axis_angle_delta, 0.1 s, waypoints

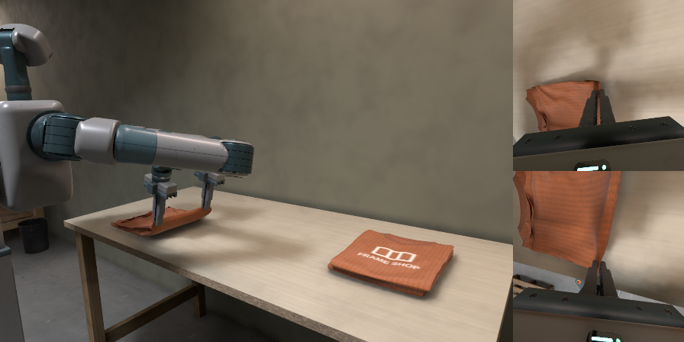R 407 -112 77, 0 24 -97, 0 -97 -24, 7. L 638 -119 77, 0 24 -97, 0 -97 -24, 7. Base. Camera -353 -1208 503, 76 62 -19, 63 -78 -3

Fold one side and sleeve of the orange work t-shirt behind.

right position: 0.2 0.3 4.6; rotation: -0.76 0.64 -0.07 0.2; gripper: 0.4
left position: 0.2 0.4 4.7; rotation: -0.20 0.54 0.82 0.6; gripper: 0.8
base: 0.0 0.0 0.0
